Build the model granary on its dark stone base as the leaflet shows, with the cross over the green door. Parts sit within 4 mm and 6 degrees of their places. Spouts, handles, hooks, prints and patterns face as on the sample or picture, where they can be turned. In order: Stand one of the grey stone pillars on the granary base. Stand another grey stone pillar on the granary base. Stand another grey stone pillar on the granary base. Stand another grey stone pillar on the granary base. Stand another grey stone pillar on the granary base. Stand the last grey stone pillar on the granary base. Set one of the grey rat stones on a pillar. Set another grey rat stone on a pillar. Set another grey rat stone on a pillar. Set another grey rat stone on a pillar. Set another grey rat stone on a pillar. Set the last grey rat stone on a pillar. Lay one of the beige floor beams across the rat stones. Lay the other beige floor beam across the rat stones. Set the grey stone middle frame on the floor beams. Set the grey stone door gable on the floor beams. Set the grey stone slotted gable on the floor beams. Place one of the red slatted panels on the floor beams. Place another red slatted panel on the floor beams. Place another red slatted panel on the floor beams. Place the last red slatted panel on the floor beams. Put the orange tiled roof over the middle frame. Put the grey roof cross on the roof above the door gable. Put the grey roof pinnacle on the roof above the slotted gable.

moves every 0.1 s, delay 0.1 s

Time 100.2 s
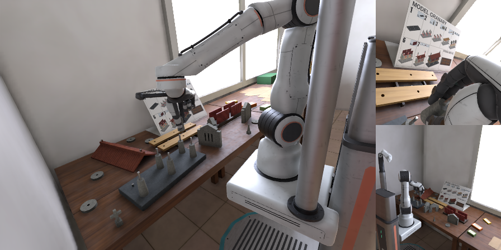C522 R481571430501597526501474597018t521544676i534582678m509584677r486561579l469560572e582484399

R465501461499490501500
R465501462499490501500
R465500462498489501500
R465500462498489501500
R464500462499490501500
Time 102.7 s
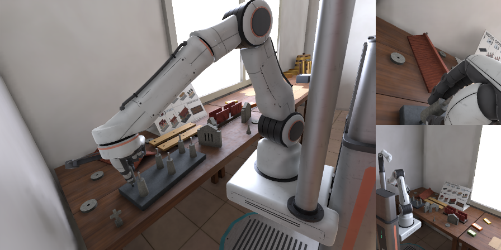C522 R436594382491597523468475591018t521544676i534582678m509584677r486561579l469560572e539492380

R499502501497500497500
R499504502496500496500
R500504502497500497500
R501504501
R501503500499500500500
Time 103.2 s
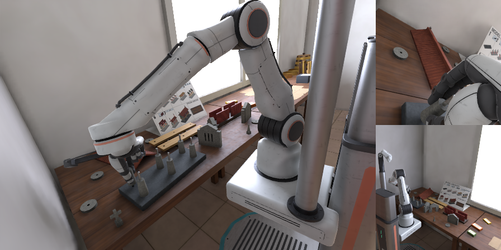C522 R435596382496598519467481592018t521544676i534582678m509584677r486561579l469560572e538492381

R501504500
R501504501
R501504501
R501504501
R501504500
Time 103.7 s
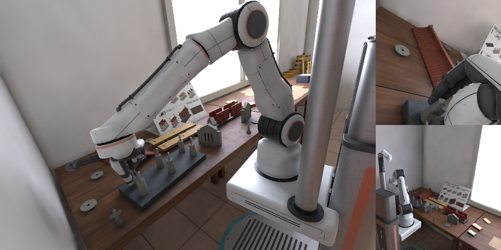C522 R435599382496598518467482592018t521544676i534582678m509584677r486561579l469560572e537493380

hold
R500500500
hold
R501499501
Rt502522493i498490496m499491496
R501500501t501510497i499495498m499496498
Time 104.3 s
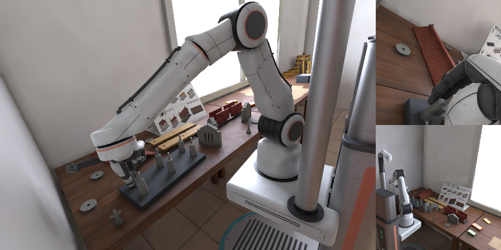C522 R435600382496598518467482592018t521544676i534582678m509584677r486561579l469560572e536493380

Rt500499500i500501500m500501500
R501501500
Rt500498500i500501500m501502500
Rt500498500i500502500m500502500
Rt500496500i500504500m500504500
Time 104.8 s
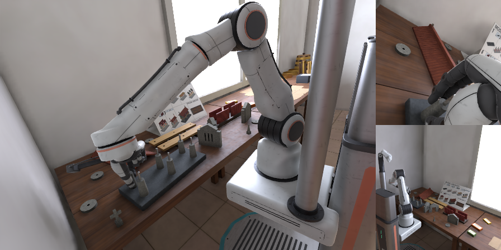C522 R435601382496598518467482593022t521542677i534584678m509586678r486561579l469560572e536493380

R500492501t500492500i500513500m500510500r500500504l501498505
R500483501t500488500i500517500m500514500r500498506l500498504
R501472500t500492500r500497510l501497508
R502464500t500497500l500500505
R501460500r500501505l500501504
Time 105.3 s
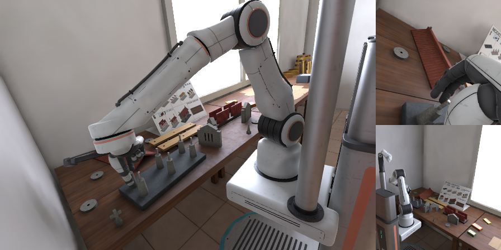C522 R435594382496598518467482592049t521530677i534601678m509600677r486558586l469557577e538492381

R501465501r500500503l501500502
R500478501r500500503l501500502
Rl501499502
Rr500499502
R501500501r500499501l500499501
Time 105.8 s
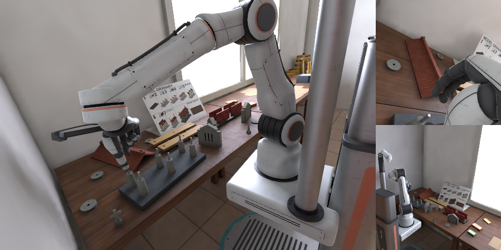C522 R435580382496598518467482593051t521530677i534603678m509602677r486558593l469557583e543489383

Rl500499501
hold
Ri499500500
Rt500493501i498509502m499492496
Rt500478503i495525503m498471476
Rt500467501i494538500m498464453
Rt501467498i492533496m500473442
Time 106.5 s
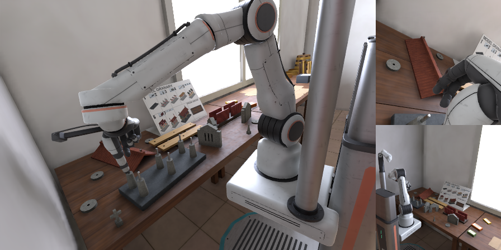C522 R435580382496598518467482592064t521515679i531621681m508580661r486557594l469556584e543489383

Rt501475496i492519495m501488460
Rm501499480
Rm501500491
hold
R499498501t500503501i500498500
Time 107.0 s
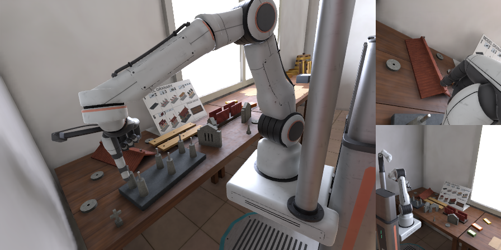C522 R435580382496598518467482592097t522484675i522644678m509562607r486557594l469556584e543489383

R494496504500499500500t500509501i500492500
R490495507499498500500t500511501i500491500
R487496509499497500500t500512500i500493499
R485499510499496500500t499512500i499492499
R481504512498495501500t499513500i499489500
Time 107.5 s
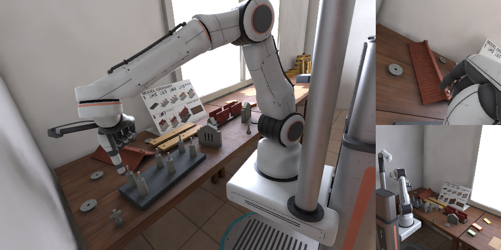C522 R430578385496598517463483591077t522498677i522632678m509562606r486557594l469556584e541490384

R478509514497493501500t500513500i500489500
R477510516497493501500t500512500i500488500
R477510515497493501500t500511500i500489497
R477510515497492501500t500509497i500489489
R477511515498492501500t500509491i501491487
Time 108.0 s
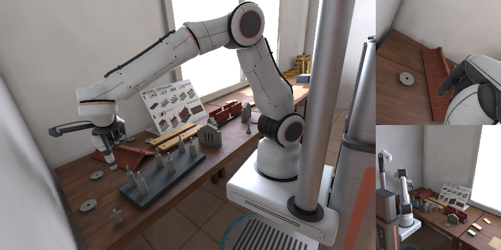C522 R417584393495599511452488587048t521517677i521612676m509562606r486557594l469556584e537492386

R477511515498493501500t501510483
R477511514497493502500t501507488i500498496
R477511515497492502500t501504496i501493495
R477511515497492501500t502508494i502491492
R477511515497493501500t501502495i501498493
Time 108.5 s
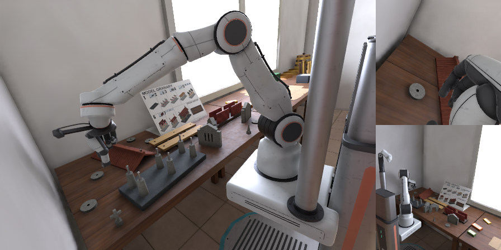C522 R404591401494600505440492579030t523530662i523601662m509562606r486557594l469556584e530495390

R477511514497493501500t499497498i499505500
R478512513497493501500t499495501i499506503
R480515513497493500500t499498501
R481517513498493500500
R483518511498493501500
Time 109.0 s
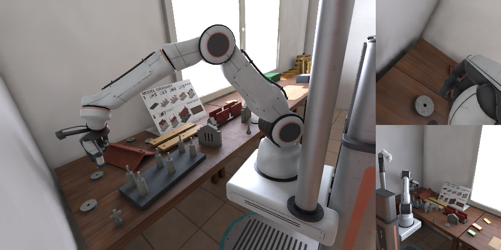C522 R391599408495600499430497571032t523530659i523604660m509562606r486557594l469556584e520500394

R488518508498495501500
R493517505499497501500
R496515503499498501500
R498513502499498501500
R500507501
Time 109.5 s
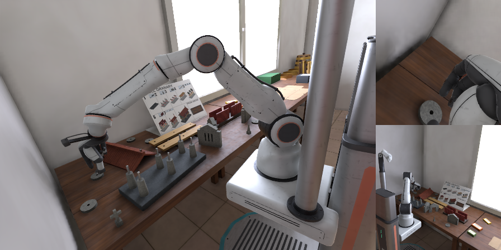C522 R386608411495600496424499565031t523530659i523604660m509562606r486557594l469556584e514505397

hold
hold
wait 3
R502498499
hold
hold
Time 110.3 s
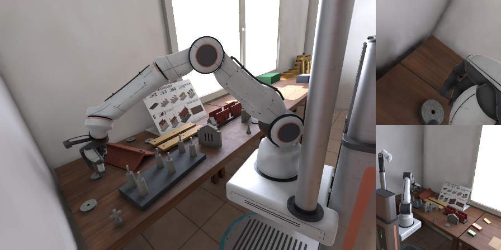C522 R386610411495600496424499565031t522530659i523604660m509562606r486557594l469556584e513506397

hold
R501507500
R501514500
R501515500
R501510500
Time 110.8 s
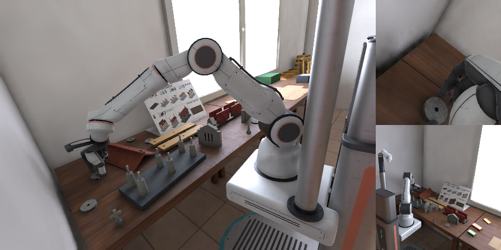C522 R386614411495600495424499565031t522530659i523604660m509562606r486557594l469556584e512507397

R501505500
hold
hold
R502503501t502503497i501497496
R502504501t502505497i501495497
R501504501i501495497
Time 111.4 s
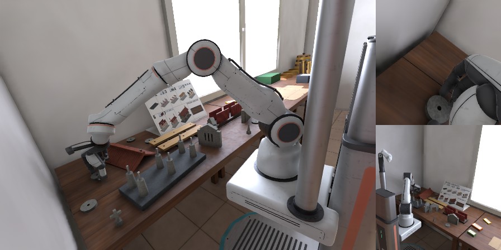C522 R386616411495600495424499565031t522530657i523603659m509562606r486557594l469556584e511508397

Rt499502501i500497500m500500499r500500499l501500500
Rt500510500i501490498m500500496r500500496l501500497
Rt501517497i503484495m500499495l501501496
Rt502520496i503482494m500500495r500500496
R502501501t502520493i503481492m500500495r500500496l501501496
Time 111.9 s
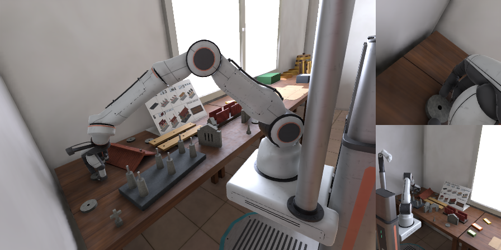C522 R386616411495600495424499565026t523533656i523600657m509562602r486557591l470556581e511508397

R502494500m500500496r500500496
R503484500500501500500m500500496r500501496l501501497
R507469497500504501500i503482493m500500496r500501496l500501497
R514461493500506501500t503520492m500500496r500501496l500501497
R525462486500509500500i503484494m500500496r499501496l500501497
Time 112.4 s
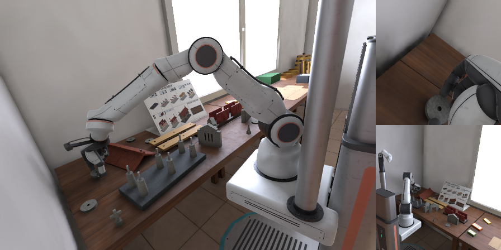C522 R387610411494600495426499567025t522533656i524598656m509562595r486558585l470558576e514505396

R534469481500512499500m500501496r499501497l500501497
R539476478500512499500
R542479477500512499500m500502498r500502498l500501499
R543480477500512498500
R543480477500512498500
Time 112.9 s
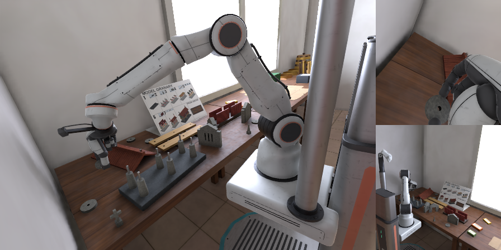C522 R404594400492600497441498581026t522533656i524598656m509563590r486559580l469559573e529495391

R542481477500512498500r499502499
R542481477500512498500
R541483477500512498500
R539486479500510498500
R530497484500506498500
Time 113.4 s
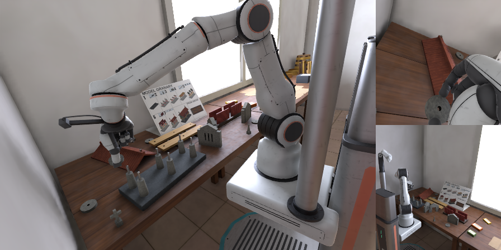C522 R426584388492600499461498592026t522533656i524598656m509564589r485561579l469560572e544488388

R519506490500503498500
R509507496t504520491
hold
hold
hold
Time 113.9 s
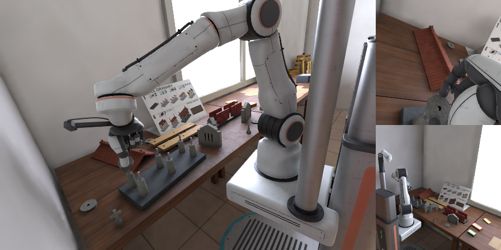C522 R435585383493600500467498594027t523533656i524598656m509564589r485561579l469560572e547487388

hold
R501500500499500499500
R501500501496500498500
R500501502493500496500
R500500502491500494500
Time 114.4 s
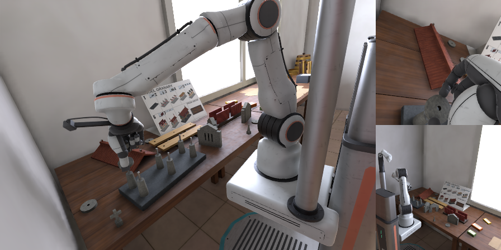C522 R436585382495600497467501594027t524533656i524598656m509564589r485561579l469560572e547487388

R500501502492500494500
R500502501495500497500
R501504500
R502504501
R501504501
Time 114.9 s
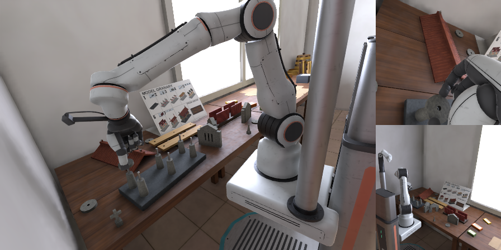C522 R436587382503599486467514594027t524533656i524598656m509564589r485561579l469560572e545488389

R500504501
R501505500
R501505500
R501504500
R501504501
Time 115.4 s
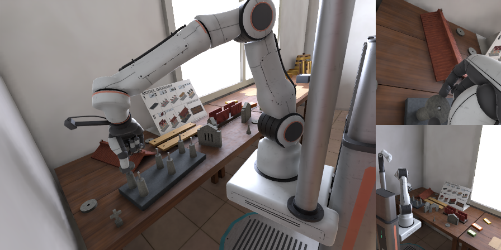C522 R436590382502599486467514594027t524533656i524598656m509564589r485561579l469560572e544488389

R501504501t503521491i502484495
R501504500
R501505500
R501505500
R501504501
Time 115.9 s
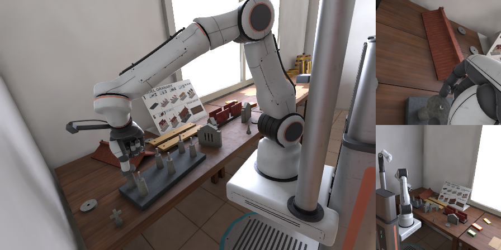C522 R436593382502599486467514594027t524533656i524598656m509564589r485561579l469560572e543489389

R501503501
R501504500
R501502500
hold
hold
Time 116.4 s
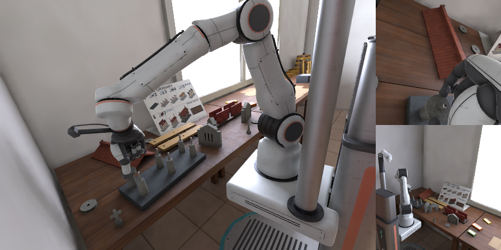C522 R436595382502599486467514594027t524533656i524598656m509564589r485561579l469560572e543489389

hold
hold
R501500501
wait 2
R501501501t502516494i502488497
Rt500506498i500496499
R501501500t500500501i500501500
Rt499499502
Rt500498504i500502500
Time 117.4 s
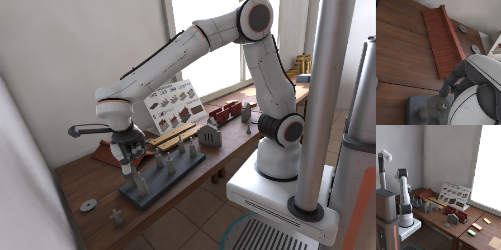C522 R436595382502599486467514594027t524533656i524599656m509564589r485561579l469560572e543489389

Rt500499504
Ri500501500
R501498501t500500502
R501488501
R501477503t497500501r501500500l499500500
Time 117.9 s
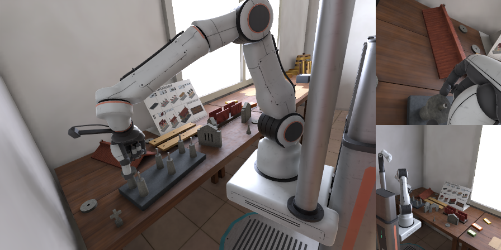C522 R436595382502599486467514594030t523531661i524601656m509564589r485561579l469560572e543489389

R500469513500502500500t498500499i499502504m500499505r501498503l500498503
R499470526501504500500t500500497m500499508r501499505l500498504
R498483539501505501500m500500508r500496506l501497508
R498499549502507501500t501499498m500500508r499498508l501499504
R498509553503508501500m500499507r499500506l502497505
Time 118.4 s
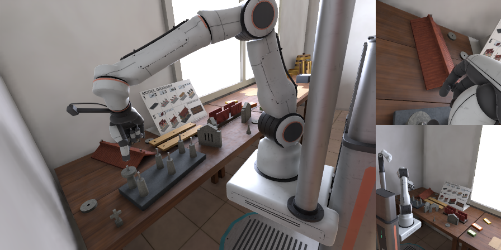C522 R435582393501599487472513595031t522531659i523603660m509563597r487559584l468557577e547487392

R497510553503508501500m500499506r500501505l501498504
R497510553503508502500r500500503
R497510553503508502500m500500502r500500503l500500502
R498510552503509501500r500499502l501501502
R497510552504509501500
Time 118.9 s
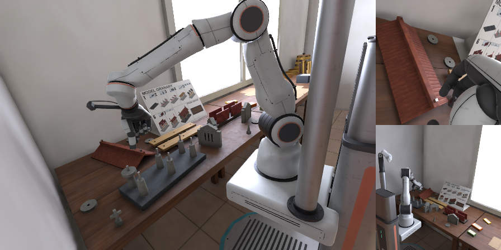C522 R433588422497599490486509599031t523530658i523603660m509562605r486558592l469555583e543488397

R497510553504508501500
R497510552503508502500
R497510552503508502500
R498511552504508501500
R497510553504508501500
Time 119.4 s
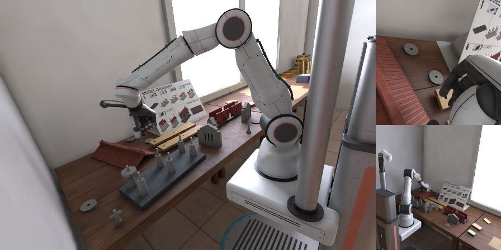C522 R431594451495600495502505600031t523530658i523603660m509562605r486557594l470556585e535492404

R497511552504509501500
R497517548504508501500
R498524543503507501500
R499527529502504501500
R500526514502502501500
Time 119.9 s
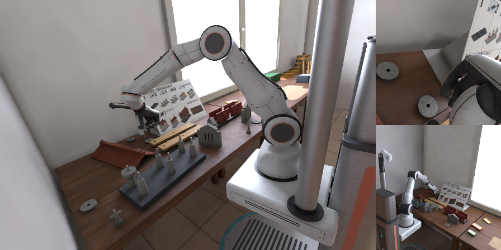C522 R430603479494600500517501599031t523530658i523603660m509562605r486557594l470556585e524500414

R500516504
hold
R501499499
hold
hold
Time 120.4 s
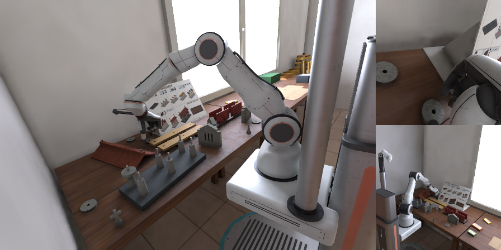C522 R429610482493600502518499598031t523530658i523603660m509562605r486557594l470556585e521502416

hold
R501507500
R501514501
R501514501
R501510500
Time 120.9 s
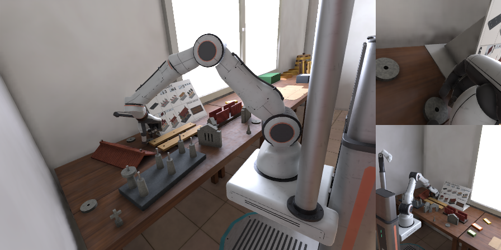C522 R429614483493600502518499598031t523530658i523603660m509562605r486557594l470556585e520503416

hold
R502502500
hold
Rt500499501
Rt501503497i501498496
R502503500t501505497i501495496
R501503500
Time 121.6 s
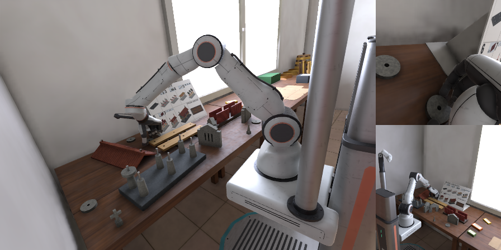C522 R429616482493600502519499598029t523531656i523602658m509562605r486557594l470556585e519504417

R501501500t500502501i500497500
R501501500t500509500i501491498m500500496r500501497l500500497
Rt501517497i502484495r500500496l501500496
Rt502519496i503483494m500500495r500500496
Rt502520493i503482492m500500495r500500496l501501496
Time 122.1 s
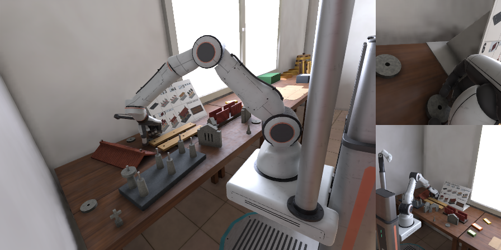C522 R429616482493600502518499598026t522533656i523599657m509562602r486557590l470556582e519504417

R502500501t503520493r500500496
R502494501i503483493m500500496r500500496l501501497
R502484499m500500496r500501496l500501497
R504470493
R507463486i502485495m500500496r499501496l500501497
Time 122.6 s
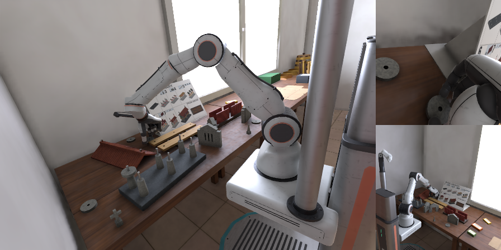C522 R429612482493600502518499598024t523534656i524597655m509562595r486558585l470557576e520503416

R511466474m500500496r499501496l500501497
R515474464
R518480458t502519492m500501497r500502498l500501498
R518485457
R519486455
